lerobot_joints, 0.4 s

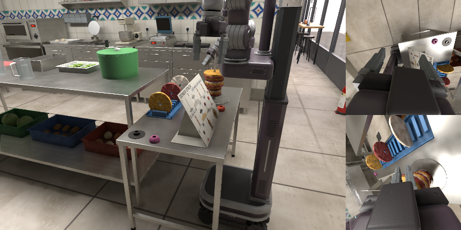R joints 62 39 29 94 -122 -48 88, 342 -421 948, 48 45 -75, -21 -78 -59, 14. L joints 77 6 -10 133 0 45 -9, 126 477 1169, 2 10 -99, 93 -36 -1, 94. Torso joints 791. Base. Camera -49 1300 1328, 33 -85 -41, -94 -35 -3
{"right_j1.pos": 62.3, "right_j2.pos": 38.9, "right_j3.pos": 29.3, "right_j4.pos": 94.3, "right_j5.pos": -121.7, "right_j6.pos": -48.1, "right_j7.pos": 87.6, "right_grip.pos": 15, "left_j1.pos": 77.3, "left_j2.pos": 5.9, "left_j3.pos": -10.0, "left_j4.pos": 132.8, "left_j5.pos": 0.2, "left_j6.pos": 45.3, "left_j7.pos": -8.9, "left_grip.pos": 100, "t1.pos": 791.4, "forward.pos": 0.0, "left.pos": 0.0, "turn_left.pos": 0.0}

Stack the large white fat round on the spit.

{"right_j1.pos": 37.5, "right_j2.pos": 40.3, "right_j3.pos": 29.8, "right_j4.pos": 89.8, "right_j5.pos": -115.5, "right_j6.pos": -22.3, "right_j7.pos": 87.8, "right_grip.pos": 15, "left_j1.pos": 77.4, "left_j2.pos": 6.0, "left_j3.pos": -10.0, "left_j4.pos": 132.7, "left_j5.pos": 0.2, "left_j6.pos": 45.4, "left_j7.pos": -8.9, "left_grip.pos": 100, "t1.pos": 791.3, "forward.pos": 0.2, "left.pos": 0.0, "turn_left.pos": 0.0}
